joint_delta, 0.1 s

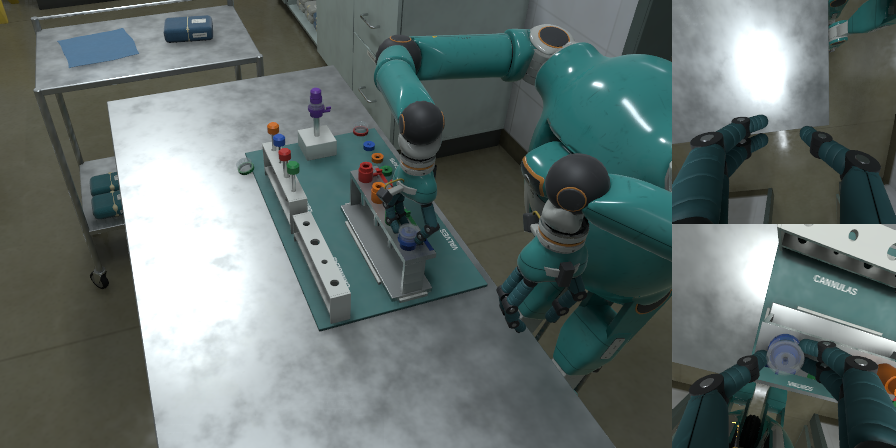R joints 102 34 -67 93 -87 96 -31, 447 11 151, 1 1 -100, 36 -93 0, 32, tips 0 -25 145, 12 24 146, -12 24 146. L joints 95 92 -58 111 -70 102 -145, 400 337 251, 1 0 -100, -99 17 -1, 34, tips 0 26 145, 12 -25 147, -12 -25 146. Torso joints 465. Base. Camera 857 822 945, -23 -72 -65, -95 31 0

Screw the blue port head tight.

R504500495494506498779484t500514495i500488497m500489496 L500500500500500500500499i500500500m500500500 B500500500
